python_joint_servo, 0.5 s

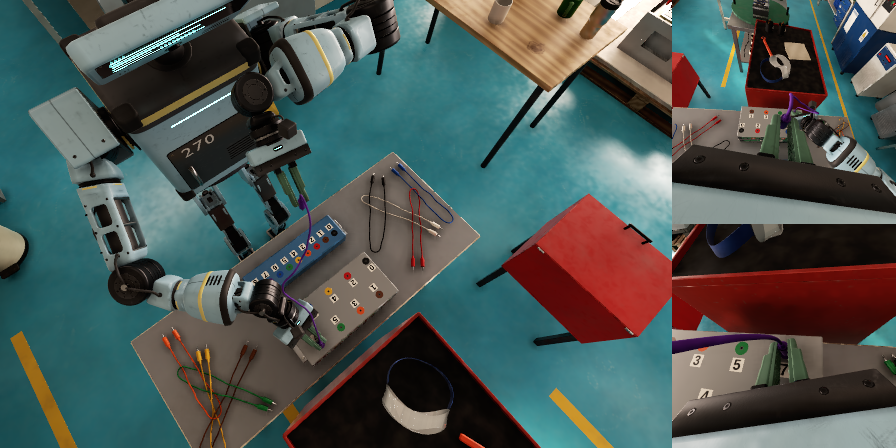R joints 67 23 -69 77 30 -52 43, 656 -106 148, 71 19 -67, 27 -96 2, 11. L joints 132 24 -89 116 -108 84 -94, 445 23 513, 78 -13 -62, -17 -99 0, 11. Torso joints 513. Base. Camera 734 -132 1149, -29 26 -92, 63 77 2
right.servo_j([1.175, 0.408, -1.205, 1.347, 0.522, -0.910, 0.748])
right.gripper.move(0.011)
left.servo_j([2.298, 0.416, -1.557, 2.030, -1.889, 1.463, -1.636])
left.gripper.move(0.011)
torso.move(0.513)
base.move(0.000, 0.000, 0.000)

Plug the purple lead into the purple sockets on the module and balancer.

right.servo_j([1.181, 0.409, -1.205, 1.351, 0.532, -0.924, 0.742])
right.gripper.move(0.026)
left.servo_j([2.299, 0.416, -1.557, 2.031, -1.891, 1.463, -1.636])
left.gripper.move(0.000)
